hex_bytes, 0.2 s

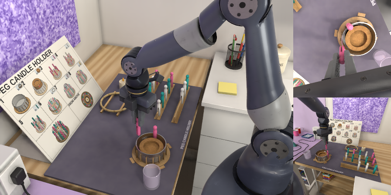R -31 634 712, 0 100 1, 81 0 -59, 13. Base. Camera 1567, 0 60 80, 100 1 0

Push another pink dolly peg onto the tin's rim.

8037FA823800800800E8C800800800
